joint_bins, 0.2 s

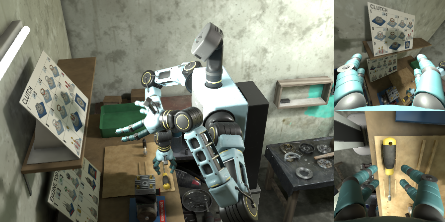R joints 63 46 -121 125 40 -65 99, 240 -148 77, 0 0 -100, 100 -5 0, 48, tips 19 -32 131, 19 32 131, -19 32 131, -19 -32 131. L joints 11 70 41 143 -80 68 -58, 385 203 640, 74 -59 -32, -54 -81 23, 112, tips 19 66 131, 19 -66 131, -19 -66 131, -19 66 131. Torso joints 866. Base. Camera 399 1167 1305, -11 -83 -55, -99 16 -3

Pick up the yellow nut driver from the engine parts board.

120 122 128 114 123 135 128 110 128 128 128 128 128 128 128 128 128 128 128 128 128 128 128 128 128 128 128 255 128 128 128 128 128 128 128 128 128 128 128 128 128 128 128 128
